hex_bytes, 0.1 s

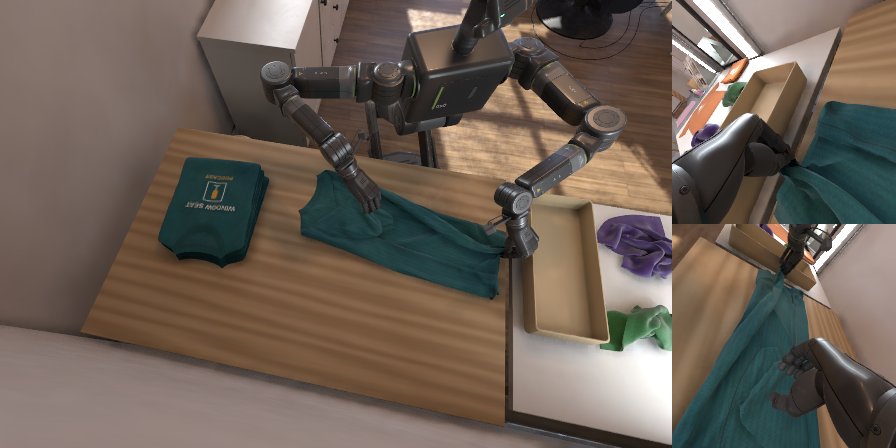R 84 978 515, 1 100 0, 78 -1 -62, 35, tips 15 22 125, 21 72 126, 4 72 125, -13 72 122, -27 74 109. L 516 1011 341, 1 100 0, -63 0 78, 0, tips 13 -48 123, 22 -47 125, 1 -51 127, -13 -47 122, -28 -49 110. Base. Camera 1070, -1 92 40, 100 1 0

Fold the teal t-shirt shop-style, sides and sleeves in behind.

7D27BB7F17FA7F4863A368008008008008008008008008008008008008008008007F181980A7F4804831FFF800800800800800800800800800800800800800800800800800800
